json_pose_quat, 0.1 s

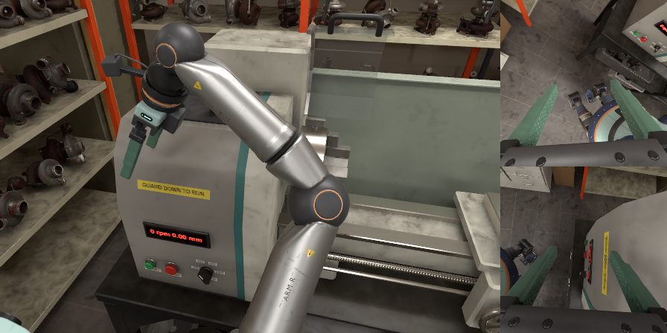R 409 -242 1336, 39 29 -87, 69 -72 7, 80. L 374 243 1316, 26 -35 -90, -20 -93 31, 80. Camera -141 -146 1678, 70 -41 -58, -51 -86 -1
{"right": {"position": [0.409, -0.242, 1.336], "rotation": [0.061, -0.895, -0.369, -0.244], "gripper": 0.080}, "left": {"position": [0.374, 0.243, 1.316], "rotation": [0.169, 0.972, -0.078, 0.146], "gripper": 0.080}}

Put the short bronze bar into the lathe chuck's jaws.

{"right": {"position": [0.417, -0.260, 1.342], "rotation": [0.044, -0.917, -0.301, -0.257]}}
